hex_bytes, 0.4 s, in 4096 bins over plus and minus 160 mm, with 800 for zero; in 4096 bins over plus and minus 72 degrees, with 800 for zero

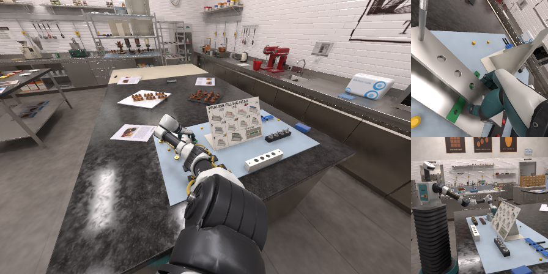R -125 587 694, 7 99 -8, 67 2 74, 38, tips 22 15 124, 21 71 124, 4 65 124, -13 73 121, -28 88 110. Base. Head -75 38. Camera 661, 0 62 79, 100 0 0

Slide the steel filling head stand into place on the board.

7E284D8067FD8047DCC1E8008008008008008008008008008008008008008008007FF8007FF800800
